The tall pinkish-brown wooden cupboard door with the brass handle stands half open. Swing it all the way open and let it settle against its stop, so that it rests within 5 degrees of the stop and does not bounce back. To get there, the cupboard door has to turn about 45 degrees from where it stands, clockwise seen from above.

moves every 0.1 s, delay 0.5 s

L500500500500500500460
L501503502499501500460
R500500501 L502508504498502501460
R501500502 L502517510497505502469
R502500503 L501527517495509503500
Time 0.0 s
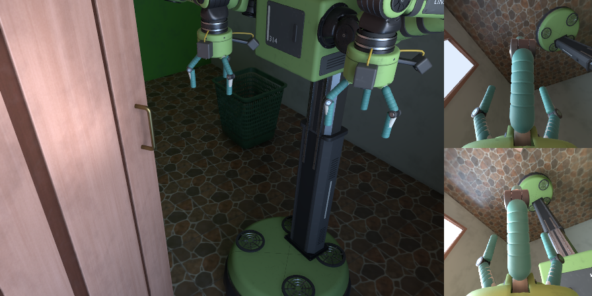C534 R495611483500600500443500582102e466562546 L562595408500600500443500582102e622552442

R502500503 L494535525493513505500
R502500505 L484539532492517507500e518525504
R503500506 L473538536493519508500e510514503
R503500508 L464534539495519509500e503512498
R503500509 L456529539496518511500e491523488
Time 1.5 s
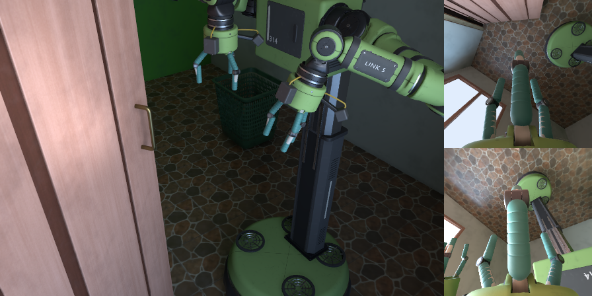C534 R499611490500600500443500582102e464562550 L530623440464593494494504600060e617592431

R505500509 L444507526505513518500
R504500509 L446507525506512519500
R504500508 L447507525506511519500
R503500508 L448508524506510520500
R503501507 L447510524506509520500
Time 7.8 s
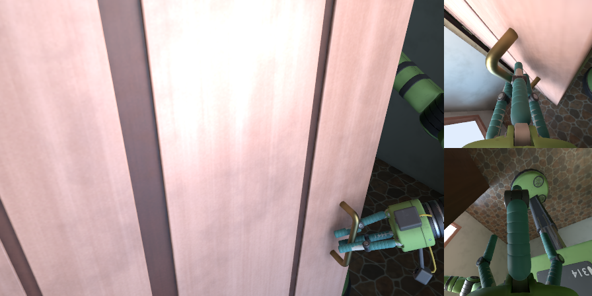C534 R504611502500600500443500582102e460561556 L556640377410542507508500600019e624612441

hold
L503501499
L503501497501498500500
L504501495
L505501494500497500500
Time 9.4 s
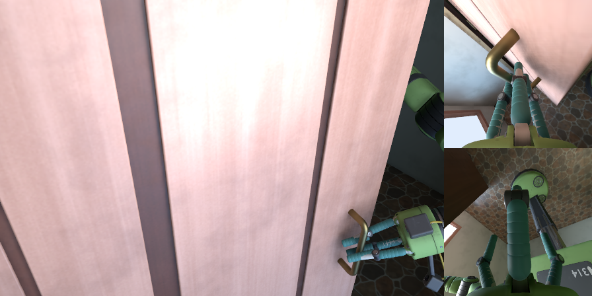C534 R504611503500600500443500582102e460561556 L558640372410542503504500600019e621611438

L502501500
L502501500501499500500
hold
L499500501
L502498501
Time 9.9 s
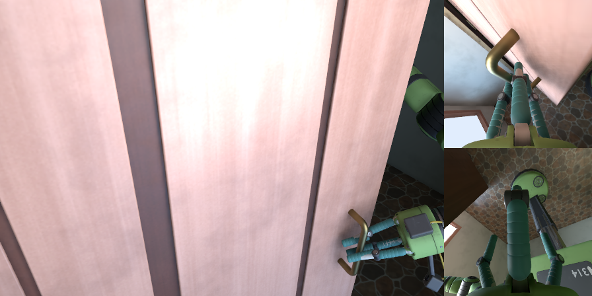C534 R504611502500600500443500582102e460561556 L558640372410542503504500600019e621611439

L507496500
L518492499
L529487499500501500540
L541481499500501500540
L550477499500500500540
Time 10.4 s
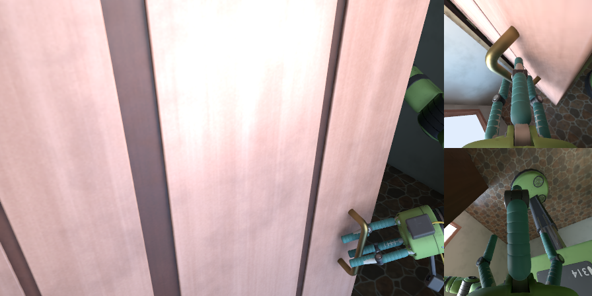C534 R504611502500600500443500582102e460561556 L559641372410542503503500600036e622611439

L551476499500500500540
L546479500500500500521
L535484500
L524489500
L513494500
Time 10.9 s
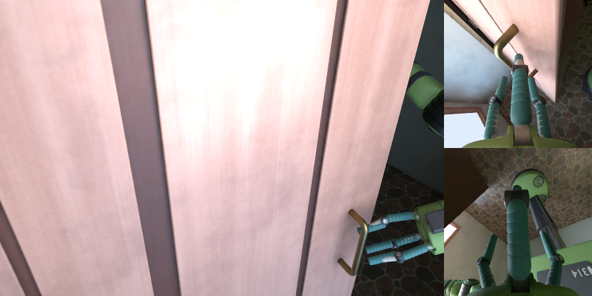C534 R504611502500600500443500582102e460561556 L568636372410542503503500600059e624608439

L506497500
hold
hold
hold
hold
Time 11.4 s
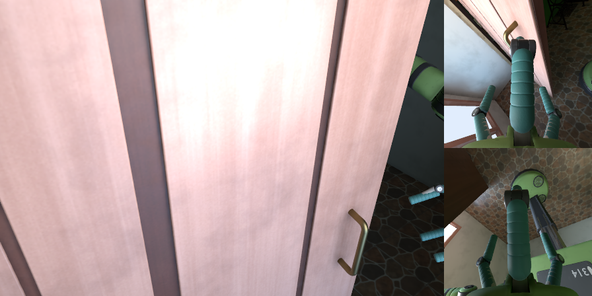C534 R504611502500600500443500582102e460561556 L585628371409542503503500600102e626601438

hold
hold
hold
hold
hold
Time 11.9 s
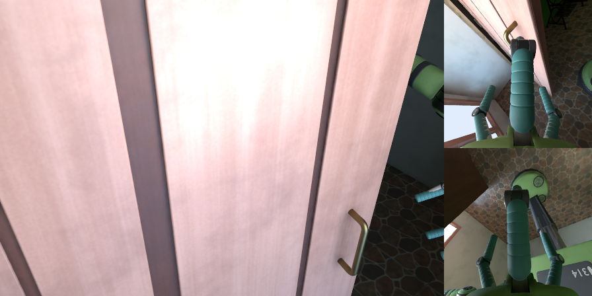C534 R504611502500600500443500582102e460561556 L588627371409542503503500600102e626600438

hold
hold
hold
hold
hold
